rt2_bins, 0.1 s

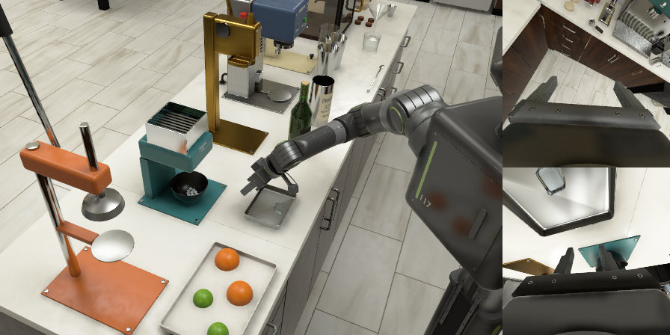R 365 -524 979, 35 -42 -84, 82 58 5, 48. L 458 627 1476, 47 48 -74, 86 -45 25, 110. Camera 770 475 1972, -29 -71 -65, -94 35 3

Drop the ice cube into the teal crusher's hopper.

0 114 138 129 133 134 137 145 128 128 128 128 128 128 0
